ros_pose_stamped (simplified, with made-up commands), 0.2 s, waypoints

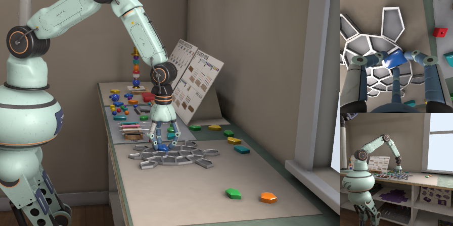R 460 -243 827, -1 1 -100, 77 64 0, 44, tips 0 -31 146, 26 14 146, -26 15 146. Base. Camera 277 -1790 1362, 13 96 -26, 99 -13 2
pose: {position: {x: 0.4597, y: -0.2429, z: 0.8271}, orientation: {x: -0.426, y: -0.905, z: -0.001, w: 0.006}}
gripper: {position: 0.0442}
thumb: {thumb_x: 0.0000, thumb_y: -0.0307, thumb_z: 0.1463}
index: {index_x: 0.0256, index_y: 0.0144, index_z: 0.1464}
middle: {middle_x: -0.0263, middle_y: 0.0149, middle_z: 0.1464}
base: {forward: 0.0000, left: 0.0000, turn_left: 0.000}

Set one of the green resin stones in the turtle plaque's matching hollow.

pose: {position: {x: 0.4617, y: -0.2344, z: 0.8482}, orientation: {x: -0.427, y: -0.904, z: 0.000, w: 0.006}}
gripper: {position: 0.0443}
thumb: {thumb_x: 0.0000, thumb_y: -0.0304, thumb_z: 0.1463}
index: {index_x: 0.0257, index_y: 0.0145, index_z: 0.1463}
middle: {middle_x: -0.0266, middle_y: 0.0151, middle_z: 0.1464}
